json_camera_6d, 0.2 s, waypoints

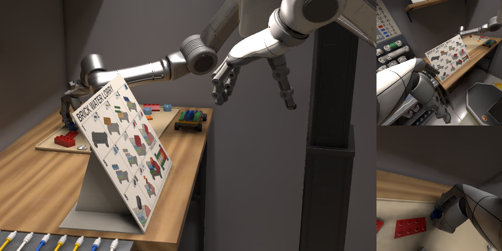R -393 -7 1845, -2 95 30, -73 -22 65, 23, tips 15 31 134, 27 69 135, 7 70 135, -11 45 61. L 123 -52 957, 13 81 57, 90 14 -42, 104, tips 9 10 133, 25 -112 135, 6 -113 135, -11 -113 131. Base. Camera 578, 2 -95 -30
{"right": {"position": [-0.393, -0.007, 1.845], "rotation": [-0.686, 0.206, -0.698, -0.727, -0.217, 0.651], "gripper": 0.023, "thumb": [0.015, 0.031, 0.134], "index": [0.027, 0.069, 0.135], "middle": [0.007, 0.070, 0.135], "ring": [-0.011, 0.045, 0.061]}, "left": {"position": [0.123, -0.052, 0.957], "rotation": [0.420, -0.568, 0.708, 0.898, 0.145, -0.416], "gripper": 0.104, "thumb": [0.009, 0.010, 0.133], "index": [0.025, -0.112, 0.135], "middle": [0.006, -0.113, 0.135], "ring": [-0.011, -0.113, 0.131]}, "base": [0.000, 0.000, 0.000]}

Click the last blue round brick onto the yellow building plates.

{"right": {"position": [-0.390, -0.025, 1.840], "rotation": [-0.683, 0.207, -0.700, -0.730, -0.217, 0.648], "gripper": 0.008, "thumb": [0.018, 0.064, 0.121], "index": [0.023, 0.052, 0.129], "middle": [0.006, 0.055, 0.128], "ring": [-0.011, 0.047, 0.060]}, "left": {"position": [0.123, -0.052, 0.957], "rotation": [0.420, -0.568, 0.708, 0.898, 0.145, -0.417], "gripper": 0.104, "thumb": [0.009, 0.010, 0.133], "index": [0.025, -0.112, 0.135], "middle": [0.006, -0.113, 0.135], "ring": [-0.011, -0.113, 0.131]}, "base": [0.000, 0.000, 0.000]}
